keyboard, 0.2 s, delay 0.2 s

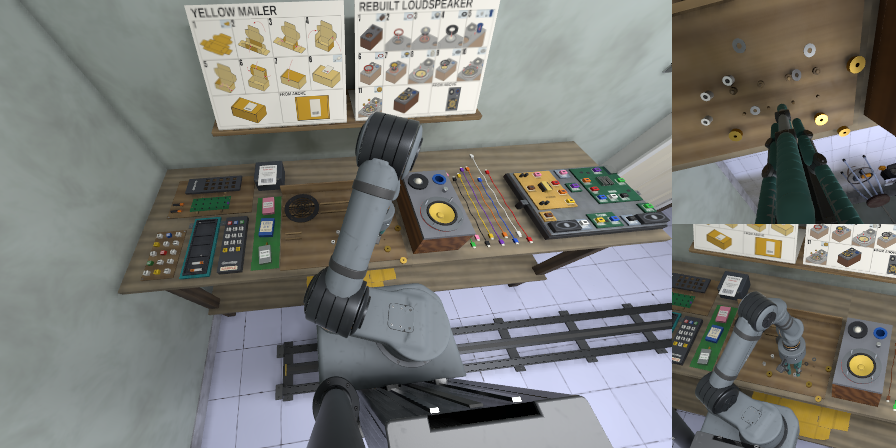R 127 745 393, 0 100 -1, 81 0 58, 26. Base. Camera 1613, 0 85 53, 100 0 0

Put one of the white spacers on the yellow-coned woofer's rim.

> f7
